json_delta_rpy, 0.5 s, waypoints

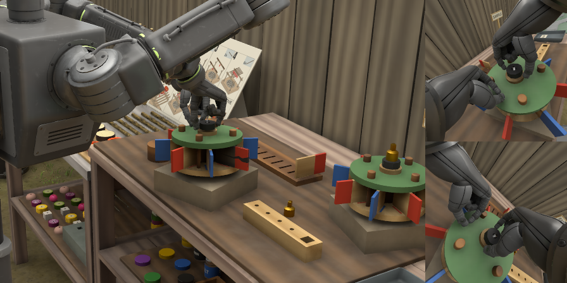R 462 -35 173, 0 0 -100, 98 -20 0, 28, tips 13 11 105, 13 67 105, 6 36 62, -9 34 55, -18 32 50. L 476 23 153, -27 -32 -91, -74 67 -1, 0, tips 16 -32 103, 14 -46 103, 6 -37 60, -8 -34 54, -18 -33 48. Base. Camera -557 -1137 705, 64 68 -36, 74 -68 3

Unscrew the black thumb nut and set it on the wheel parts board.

{"right": {"position": {"x": 0.7, "y": -0.3, "z": -0.6}, "rotation": {"roll": -0.1, "pitch": 0.1, "yaw": 0.1}, "grip": 0.19, "thumb": {"thumb_x": -0.4, "thumb_y": 6.5, "thumb_z": 0.1}, "index": {"index_x": 0.0, "index_y": -10.2, "index_z": 0.1}, "middle": {"middle_x": 0.0, "middle_y": -0.1, "middle_z": -0.7}, "ring": {"ring_x": 0.0, "ring_y": 0.1, "ring_z": -0.8}, "little": {"little_x": 0.2, "little_y": 0.0, "little_z": 0.0}}, "left": {"position": {"x": -1.8, "y": -0.3, "z": -8.6}, "rotation": {"roll": 0.3, "pitch": 0.5, "yaw": 0.4}, "grip": 0.06, "thumb": {"thumb_x": -3.3, "thumb_y": 6.2, "thumb_z": 1.8}, "index": {"index_x": -1.4, "index_y": -6.8, "index_z": 2.3}, "middle": {"middle_x": 0.0, "middle_y": 0.1, "middle_z": 0.0}, "ring": {"ring_x": 0.0, "ring_y": -0.1, "ring_z": 0.0}, "little": {"little_x": 0.3, "little_y": 0.1, "little_z": 0.0}}, "base": {"forward": 0.0, "left": -0.2, "turn_left": 0.0}}
